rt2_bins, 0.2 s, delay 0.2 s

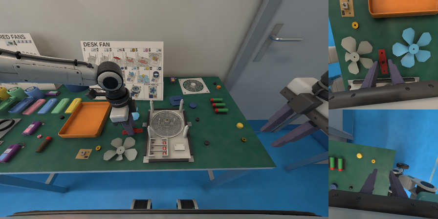R 315 -333 137, 0 0 -100, -100 -2 0, 40. L 412 145 27, 0 0 -100, 99 11 0, 33. Base. Head 0 48. Camera 149 0 443, 67 0 -74, 0 -100 0

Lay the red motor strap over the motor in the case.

0 128 128 128 128 128 128 175 128 128 125 128 128 128 190 128 128 128 128 128
